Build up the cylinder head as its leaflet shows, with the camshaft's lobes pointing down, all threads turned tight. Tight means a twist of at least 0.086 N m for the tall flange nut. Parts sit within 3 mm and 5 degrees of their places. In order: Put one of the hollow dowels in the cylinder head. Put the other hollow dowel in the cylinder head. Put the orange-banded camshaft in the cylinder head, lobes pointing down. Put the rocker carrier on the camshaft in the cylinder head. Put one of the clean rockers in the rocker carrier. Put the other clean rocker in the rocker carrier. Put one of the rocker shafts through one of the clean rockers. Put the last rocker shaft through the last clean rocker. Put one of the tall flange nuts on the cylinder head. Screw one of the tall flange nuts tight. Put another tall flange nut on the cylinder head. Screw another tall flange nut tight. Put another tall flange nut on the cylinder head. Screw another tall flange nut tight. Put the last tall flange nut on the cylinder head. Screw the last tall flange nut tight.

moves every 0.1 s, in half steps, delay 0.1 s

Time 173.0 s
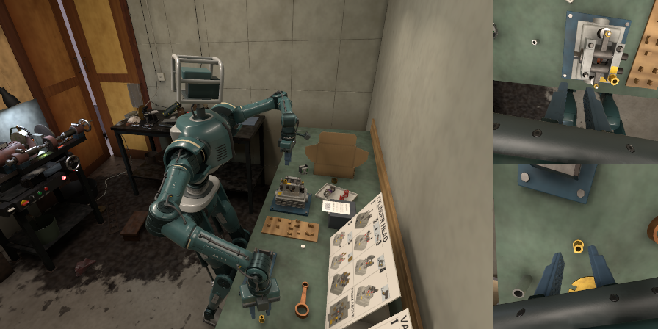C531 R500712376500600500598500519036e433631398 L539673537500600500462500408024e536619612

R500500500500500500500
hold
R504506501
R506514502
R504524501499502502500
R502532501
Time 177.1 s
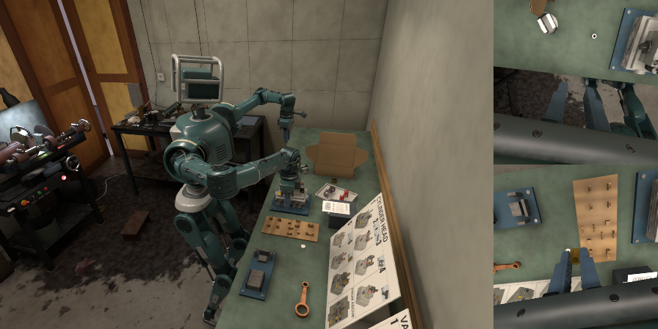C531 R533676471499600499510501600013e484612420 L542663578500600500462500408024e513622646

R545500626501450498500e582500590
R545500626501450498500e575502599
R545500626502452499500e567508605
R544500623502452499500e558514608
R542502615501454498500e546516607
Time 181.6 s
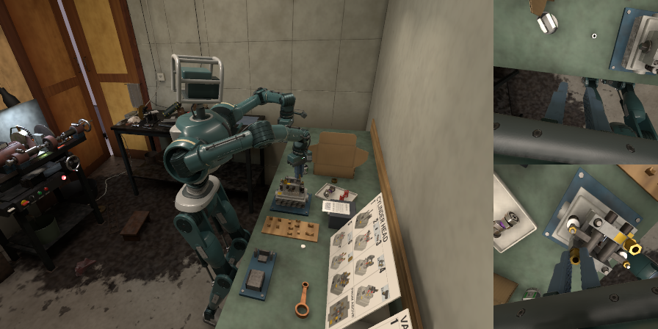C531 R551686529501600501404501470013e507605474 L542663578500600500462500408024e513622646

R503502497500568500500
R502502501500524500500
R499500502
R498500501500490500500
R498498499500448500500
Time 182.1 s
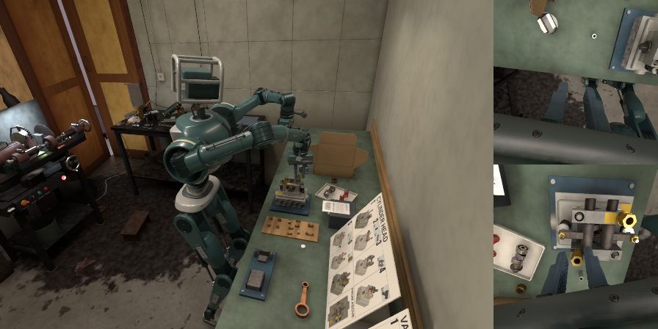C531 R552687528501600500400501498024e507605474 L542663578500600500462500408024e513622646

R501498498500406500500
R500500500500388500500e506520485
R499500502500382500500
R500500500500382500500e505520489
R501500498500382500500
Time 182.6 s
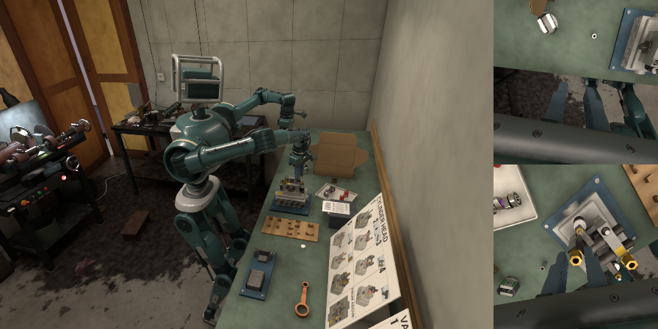C531 R552686528501600500459501409024e508611470 L542663578500600500462500408024e513622646

R500500500500382500500e504516493
R499500502500382500500
R500500500500384500500e503516495
R500502500500384500500
R500500500500382500500e502514494
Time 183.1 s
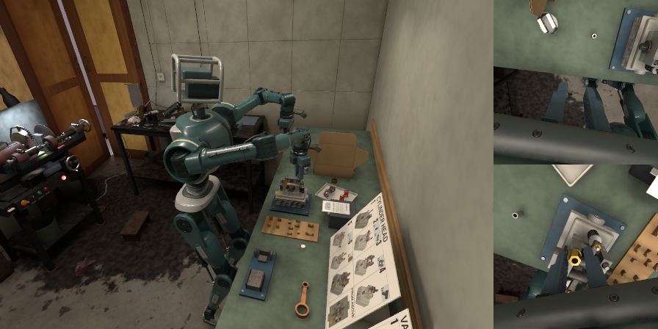C531 R552686528501600501556500417024e509616468 L542663578500600500462500408024e513622646

R500500500500382500500
R499500502500382500500e501512496
R500500500500382500500
R500500500500382500500e501510496
R500500500501382498500
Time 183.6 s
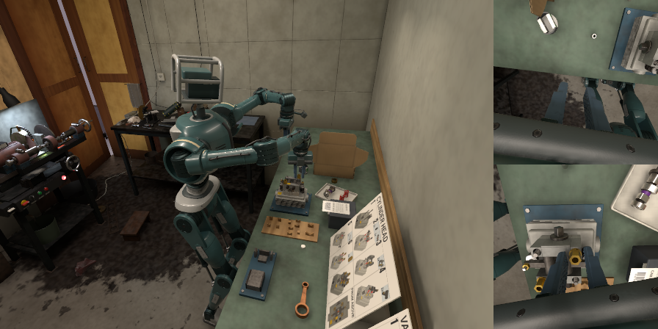C531 R552686528500600501597499526024e510619467 L542663577500600500462500408024e513622646

R499500502501382498500
R500502500500384500500e501510498
R501500498500384500500
R500500500500382500500e500504500
R500500500500382500500
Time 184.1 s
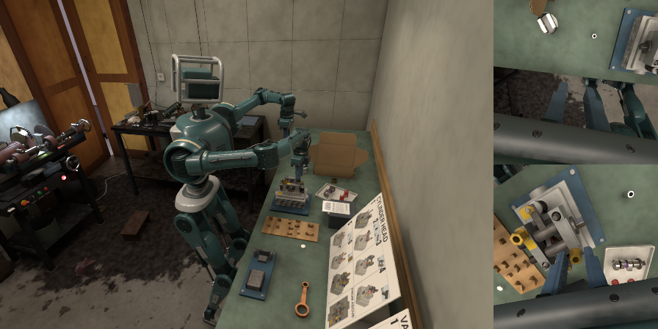C531 R552686528500600501530499595024e510622466 L542663578500600500462500408024e513622646

R500500500501382498500
R500500500501382498500e502510499
R500500500500390500476
R499500502500432500500
hold
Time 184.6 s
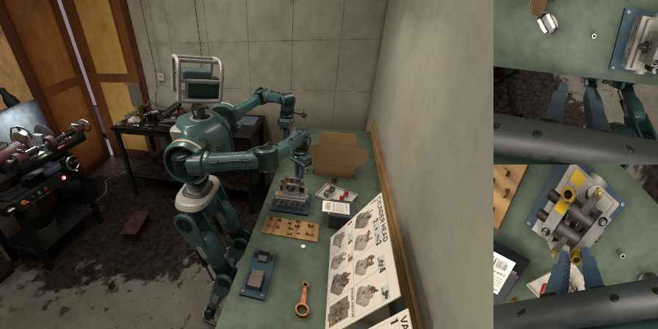C531 R552686528501600501438500579014e510625465 L542663578500600500462500408024e513622646

hold
R501500498500500500500
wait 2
R502500501500550500500e499488504
R502502501500600500500 Le498494501
R502502499500616500500
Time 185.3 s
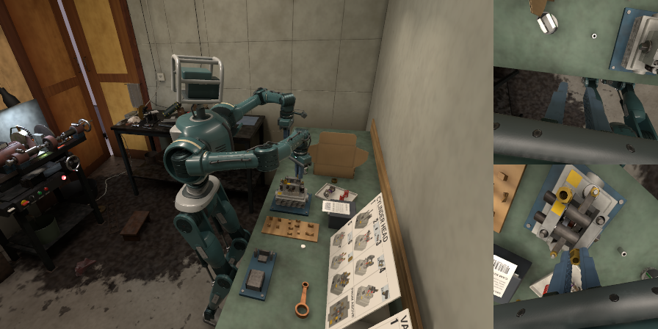C531 R552686528501600501481500598013e510623466 L542663578500600500462500408024e513622646

R501502498500618500500
R501502498500618500500
R502502499500618500500e500488506
R502502499500618500500
R502502499500618500500
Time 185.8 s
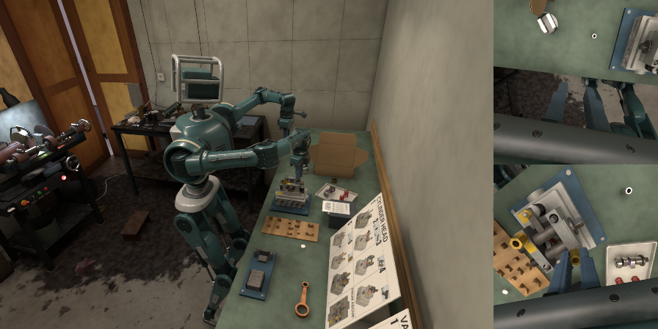C531 R552686528501600501573499568013e510621466 L542663578500600500462500408024e513621646

R501502498500616500500e499486504
R501502498500616500500
R501502498500618500500
R502500499500618500500e499490504
R502500499500618500500e497480505
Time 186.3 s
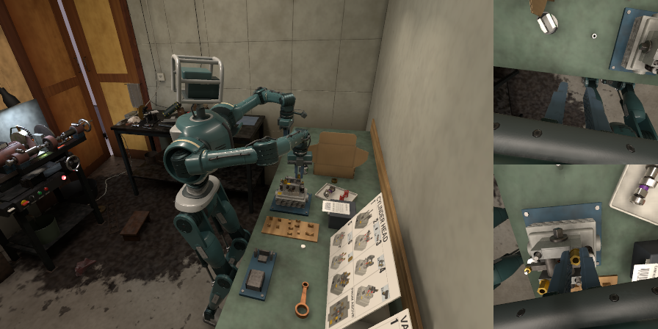C531 R552686528501600500593499464013e510618467 L542663578500600500462500408024e513621646

R502500499500618500500
R501500498500618500500e497486503
R501500498500618500500
R502500499500618500500e496482507
R502500499500618500500
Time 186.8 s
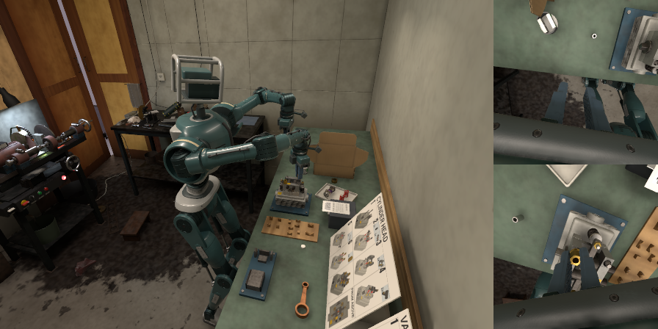C531 R552686528501600500507500400013e509614469 L542663578500600500462500408024e513621646

R502500499500618500500e496482507
R502500499500616500500
R502500499500616500500e494478509
R502500499500618500500
R502500499500618500500e493476513
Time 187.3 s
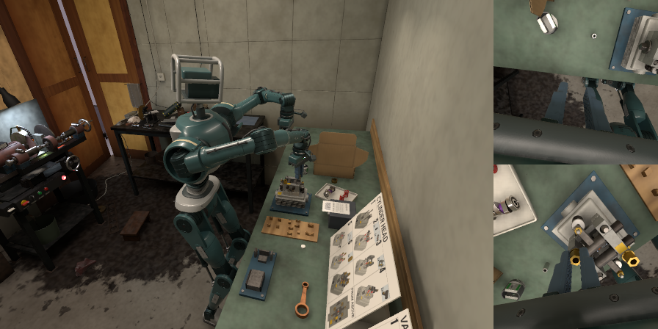C531 R552687528500600500413500450013e508609471 L542663578500600500462500408024e513621646

R502500499500610500511
R502500499500568500500
R502500499501524498500
hold
R498500499500490500500
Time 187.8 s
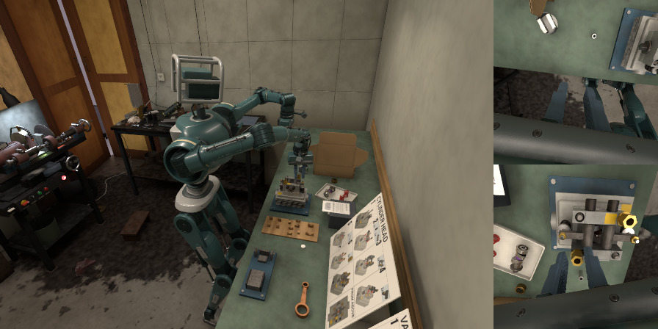C531 R552687528501600501400501500024e507606473 L542663578500600500462500408024e513621646

R500500500500450500500
R500500500500406500500e504514491
R500500500500386500500
R500500500500382500500
R500500500500382500500e504518491
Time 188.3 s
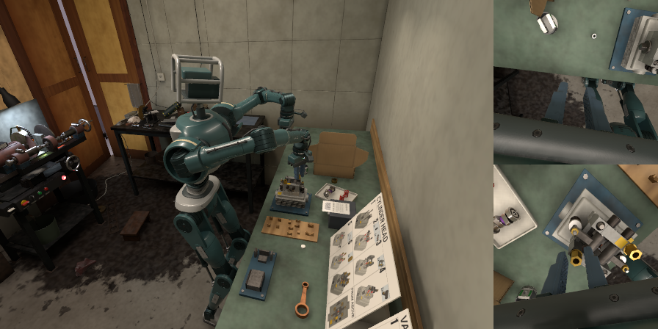C531 R552687528501600501440501420024e508611470 L542663578500600500462500408024e513621646

R500500500500384500500
R499500502500384500500
R499500502500382500500e503514497
R500502500500382500500
R500500500501382498500
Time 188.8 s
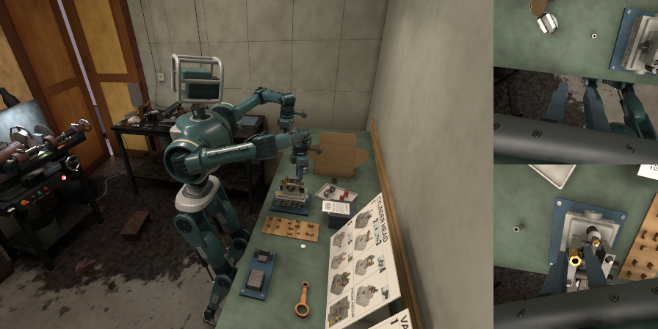C531 R552687528500600501536500407024e509615468 L542663578500600500462500408024e513621646

R500500500501384498500e502514492
R500500500500382500500
R500500500498382499500e501508498
R500500500500382500500
R499500502500382500500
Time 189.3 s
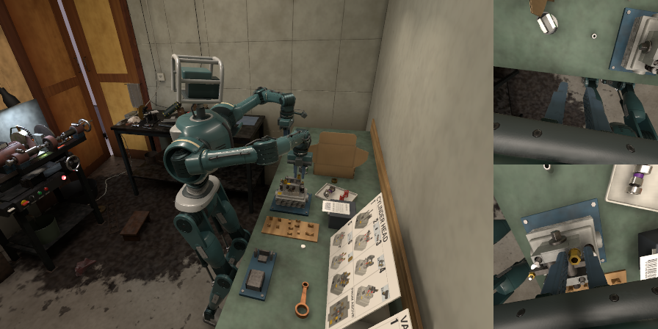C531 R552686528501600501600499492024e510619467 L542663578500600500462500408024e513621646

R500502500500382500500e501508498
R500500500501384498500
R500500500501382498500
R498500499500382500500e501512496
R500500500500384500500
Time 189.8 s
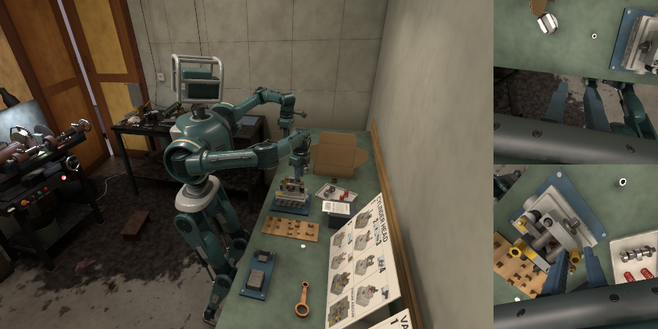C531 R552686528501600501540499592024e510622466 L542663577500600500462500408024e513621646

R500500500500384500500e500504500
R500500500500382500500
R500500500501382498500
R500500500501392498476e501504498
R500500500500432500500
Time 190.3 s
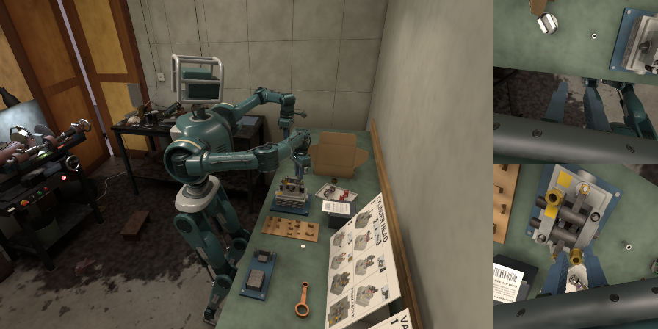C531 R552687528501600501446500584021e510624465 L542663578500600500462500408024e513621646

R502500501500476500500
hold
hold
hold
R500500500500550500500
R502502499500600500500
